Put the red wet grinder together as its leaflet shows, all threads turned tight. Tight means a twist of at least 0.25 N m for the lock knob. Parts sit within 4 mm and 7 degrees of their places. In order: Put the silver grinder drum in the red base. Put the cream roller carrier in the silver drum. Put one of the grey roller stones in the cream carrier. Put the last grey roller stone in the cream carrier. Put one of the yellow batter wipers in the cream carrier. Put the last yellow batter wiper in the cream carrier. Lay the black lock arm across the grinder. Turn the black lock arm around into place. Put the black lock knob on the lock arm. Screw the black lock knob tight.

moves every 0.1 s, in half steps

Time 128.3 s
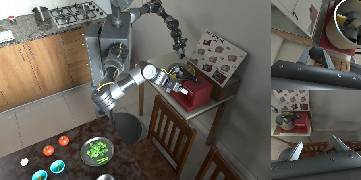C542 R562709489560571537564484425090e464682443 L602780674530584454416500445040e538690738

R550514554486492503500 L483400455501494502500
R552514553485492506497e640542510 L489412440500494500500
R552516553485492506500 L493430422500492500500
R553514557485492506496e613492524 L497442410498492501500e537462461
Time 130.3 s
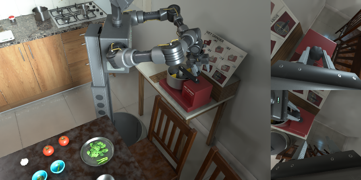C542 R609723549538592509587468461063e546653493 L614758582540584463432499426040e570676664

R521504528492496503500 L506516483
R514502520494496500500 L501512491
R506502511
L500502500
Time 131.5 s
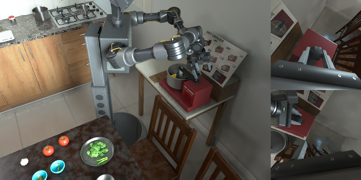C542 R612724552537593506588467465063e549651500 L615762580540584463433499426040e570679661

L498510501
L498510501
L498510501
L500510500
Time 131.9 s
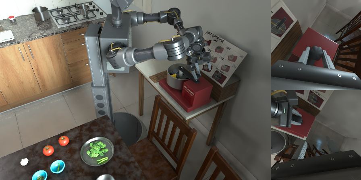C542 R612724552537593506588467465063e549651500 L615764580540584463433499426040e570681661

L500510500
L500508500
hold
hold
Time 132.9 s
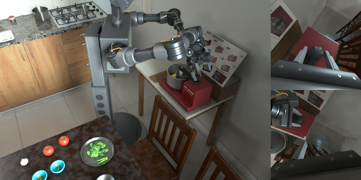C542 R612724552537593506588467465063e549651500 L615765580540584463433499426056e570682660

R500502504501498502500 L498492505
R501504508499494503500 L495484510
R501510515497488503500 L490472521
R501512519495484504500 L483464530
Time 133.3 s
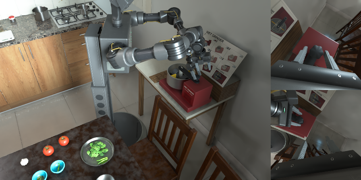C542 R612724553536593507589468468063e550652501 L614763582540584463433499426056e570680662

R501518525494480507500 L477458547
R502520529495476508500 L469456560
R502524535493472509500 L462458576
R503526537493468511500 L458458588
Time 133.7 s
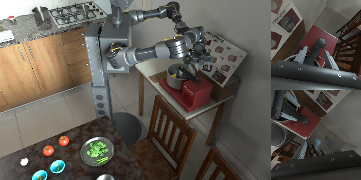C542 R612728558530595508594472481063e553653507 L609756591541584463433499426056e569673675

R502528540491468512500 L454466600e477464600
R504528539491468512500 L450474608e470468605
R503526537491468510500 L450480612501496502500
R503528537493466509500 L450484614501490504500
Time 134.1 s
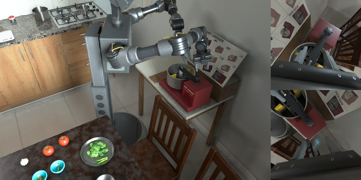C542 R613734566520598508598479506063e557655517 L599749613541583463434500425056e563667695

R500530536493466509500 L450490614504486505500
R500534536491466512500 L451494616505482507500
R502536533491466512500 L453500615505478507500e453484581
R502538535491464512500 L454502619505474507500e449484576
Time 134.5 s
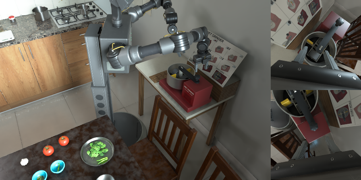C542 R613739572512599507595486527063e560658529 L591747632542585468441499419056e555664713

R500542534491466510500 L454504619505470509500e448486572
R498544530491466510500 L454504619505470509500e443492572
R499542526493472509500 L456504612505472509500
R501540519495478508500 L459504604505474509500
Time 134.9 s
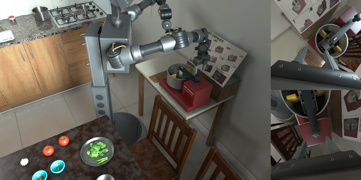C542 R613749579503600502586496551063e562663542 L581748657543588480459499409056e544663727

R501536515496484506500 L464504588505476507500
R499530509497488503500 L471504572505480507500
R500522504 L479504553504486505500
R500514500 L487502535501490504500
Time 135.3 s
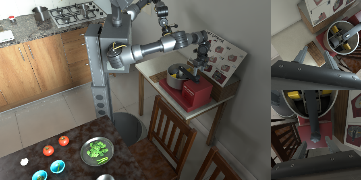C542 R613755582500600500581500558063e562668548 L575748672541590488472500404056e535664736

R500508500 L493500515
L496500506
hold
L500500500
hold
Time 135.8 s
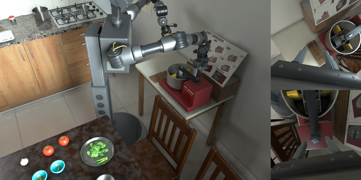C542 R614756582500600500582500558063e562668548 L574748674541591488474499403056e533664738

R500504500500500500497
R499512498
R499524498
R499532498
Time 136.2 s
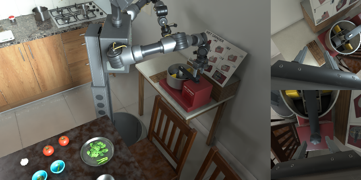C542 R613759581500600500581500558063e563670548 L574748675541591488474500403056e533664738

R499536498
R497534499500498500495
R498528501
R500518500
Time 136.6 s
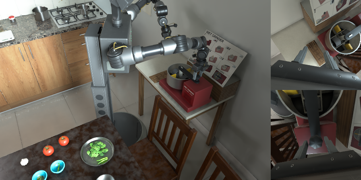C542 R613764581500600500581500559055e564674548 L574748674541591488474500403056e533664738

R500510500
hold
hold
R500500500500502500460
R500500500500500500460
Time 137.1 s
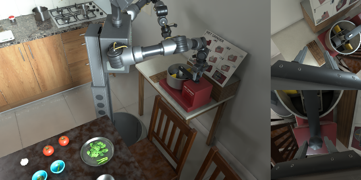C542 R613766581500600500581500558055e564675548 L574748674541591488474500403056e533664738

R500500500500500500460
R500500500500500500460
R500500500500500500490
R500500500500500500490
R500500500500500500490
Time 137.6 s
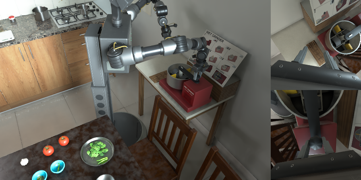C542 R613766581500600500581500558040e564675548 L574748674541591488474500403056e533664738

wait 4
R500500500500546500500
R500500500500590500500
R500500500500620500500
R500500500500622500500
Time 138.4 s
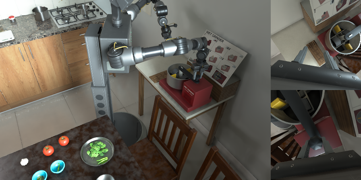C542 R613766581500600500597500525040e564678547 L574748674541591488474500403056e533664738

R500500500500622500500e502516499
R502500499500622500500e500502500
R502500499500620500500
R502500499500622500500e500500500
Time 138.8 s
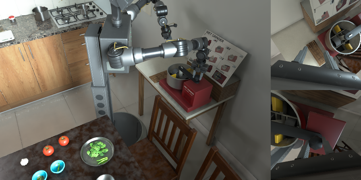C542 R613766581500600500578500438040e565680547 L574748674541591488474500403056e533664738

R502500499500622500500
R502500499500622500500e500500504
R502500499500622500500e500500504
R502500499500622500500e499492503
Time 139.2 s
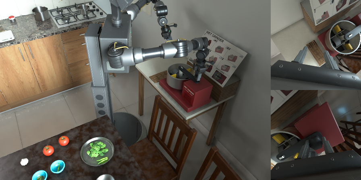C542 R613766581500600500509500400040e565680547 L574748674541591488474500403056e533664738

R502500499500622500500e499496503
R502500499500622500500e500500500
R502500499500622500500e500500500
R502500499500622500500e500498500
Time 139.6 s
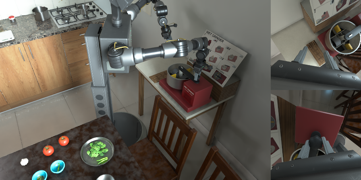C542 R613766581500600500433500426040e565680547 L574748674541591488474500404056e533664738

R502500499500620500500
R502500499500622500500e500500500
R502500499500622500500e500498500
R502500499500622500500e500496500
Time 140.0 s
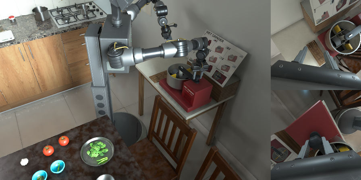C542 R613766581500600500400500497040e565680547 L574748674541591488474500403056e533664738

R502500499500622500500e500500500
R502500499500622500500e500500500
R502500499500622500500e501504497
R502500499500618500500e502500493
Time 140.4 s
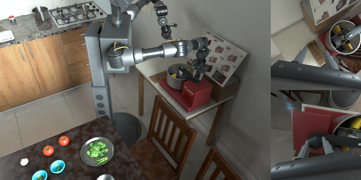C542 R613766581500600500429500571040e565680548 L574748674541591488474500403056e533664738

R500500500500592500500
R500500500500562500500e500496496
R500500500502546499500
R500500500500540500500e500496496
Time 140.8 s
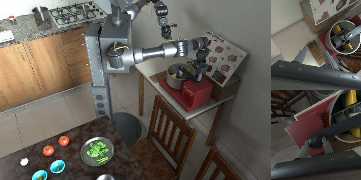C542 R613766581500600500472500596040e565680548 L574748674541591488474499404056e533664738

R500500500500540500500
R500500500500546500500
R500500500500570500500
R500500500502592499500
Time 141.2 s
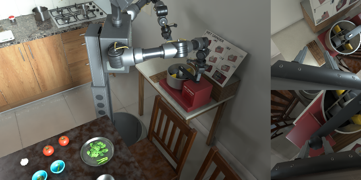C542 R613766581500600500506500600040e565682548 L574748674541591488474500403056e533664738

R500500500500570500500
R500500500500534500500
hold
hold
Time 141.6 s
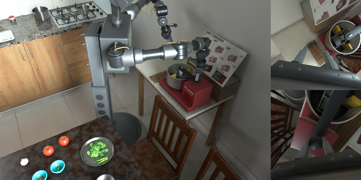C542 R613766581500600500537500593040e565684548 L574748674541591488474500403056e533664738

hold
R500500500500500500511
hold
hold
hold
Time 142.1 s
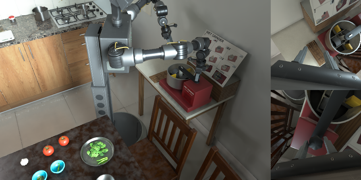C542 R613766581500600500537500593051e565684548 L574748674541591488474499403056e533664738

R500500500500474500500
R500500500500430500500e499482498
R500498500500394500500
R499498498500380500500
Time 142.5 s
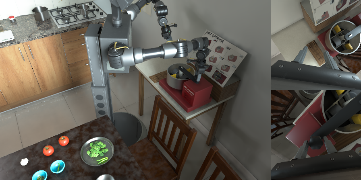C542 R613766581500600500489500599051e565681548 L574748674541591488474500403056e533664738

R500498500500378500500
R499500498500376500500e496468500
R500500500500374500500
R497500499500376500500
